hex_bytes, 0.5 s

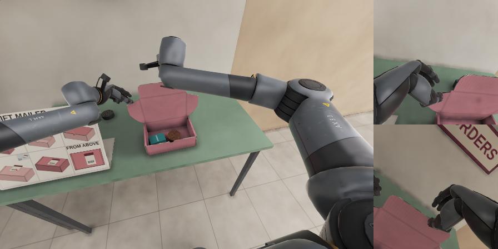R -96 287 593, -8 93 35, -23 -36 90, 30, tips 17 24 124, 26 70 125, 6 70 125, -13 40 67. L -262 378 555, 61 71 36, 52 -1 -86, 25, tips 17 -27 123, 25 -69 124, 6 -69 124, -13 -40 66. Base. Camera 613, 0 70 72, 100 0 0

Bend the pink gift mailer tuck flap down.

8197CB8888008057F3C4B80084A7FB8017E18048007E38028008007F27F3800804800800800B538008268067FE7E78038007EF80F80080280E800800800
